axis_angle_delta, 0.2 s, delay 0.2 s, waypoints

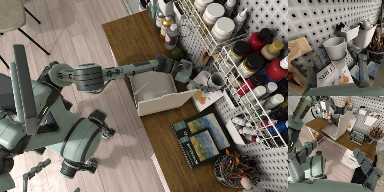R 384 -107 413, 18 84 -50, 95 -28 -12, 116. L 725 462 291, 98 14 -11, 14 -99 0, 74. Camera 602 13 1083, -14 31 -94, 91 42 0

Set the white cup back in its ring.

right position: 0.0 0.0 0.0
left position: -9.2 -1.3 1.4; rotation: -0.11 0.99 0.01 8.9
